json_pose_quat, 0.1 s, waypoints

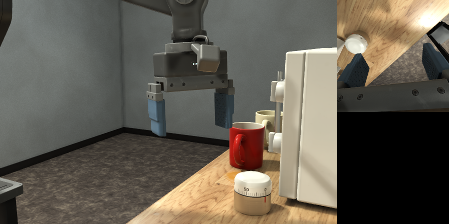R 474 96 167, 5 -2 -100, -65 -76 -2, 94. Camera 702 -383 282, -48 86 -18, 87 49 -1
{"arm": {"position": [0.474, 0.096, 0.167], "rotation": [0.001, -0.938, 0.347, -0.029], "gripper": 0.094}}

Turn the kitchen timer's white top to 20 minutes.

{"arm": {"position": [0.493, 0.105, 0.155], "rotation": [0.027, -0.920, 0.392, 0.010], "gripper": 0.080}}
